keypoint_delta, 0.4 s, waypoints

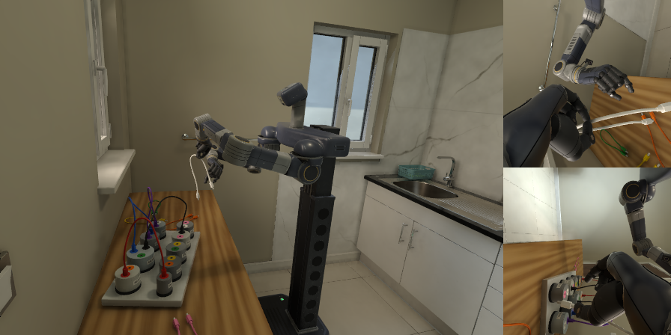R -195 470 1421, -36 65 -66, 76 -21 -62, 24, tips 15 20 124, 15 74 126, 7 44 74, -10 40 66, -21 39 60. L -237 330 1349, -43 89 15, -33 0 -94, 0, tips 17 -39 108, 19 -54 109, 7 -45 62, -10 -43 56, -22 -42 51. Base. Camera 1504, 2 26 97, 100 -6 0

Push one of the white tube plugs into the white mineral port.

R457534439480485500488488494t500500500i499500500l501500499 L500500500t502485491i503514491m500499500r500500500l500500500
